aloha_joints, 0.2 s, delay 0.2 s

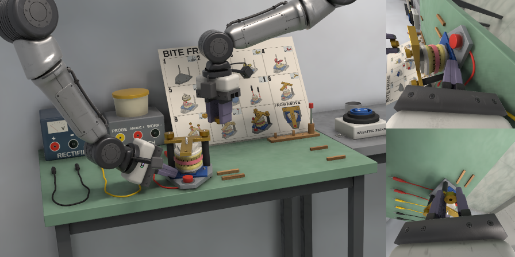R joints -15 30 -79 106 -9 -75 -41, -6 -91 983, 0 -1 -100, -83 -56 0, 24. L joints -23 19 -59 54 -19 34 88, -49 56 882, 18 -86 -48, -11 46 -88, 0. Torso joints 746. Base. Camera -1326 369 1337, 93 -27 -26, -30 -95 -6
[-0.409, 0.334, -1.025, 0.947, -0.329, 0.585, 1.540, 0.00, -0.256, 0.519, -1.376, 1.850, -0.165, -1.307, -0.723, 0.26, 0.746, 0.000, 0.000, 0.000]

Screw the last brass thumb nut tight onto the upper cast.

[-0.407, 0.328, -1.024, 0.937, -0.329, 0.578, 1.539, 0.00, -0.127, 0.331, -1.621, 1.786, -0.142, -1.479, -1.174, 0.16, 0.746, 0.000, 0.000, 0.000]
